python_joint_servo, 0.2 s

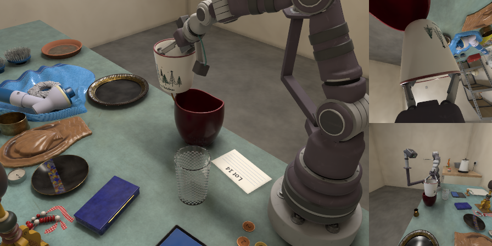R joints 53 23 22 94 22 17 2, 291 -282 228, 43 -58 -69, 80 59 0, 62. Camera 231 424 550, 4 -80 -60, -100 -4 -1
arm.servo_j([0.925, 0.400, 0.389, 1.645, 0.385, 0.289, 0.034])
arm.gripper.move(0.062)

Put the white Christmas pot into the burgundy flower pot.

arm.servo_j([1.049, 0.129, 0.390, 2.031, 0.221, 0.181, 0.101])
arm.gripper.move(0.072)
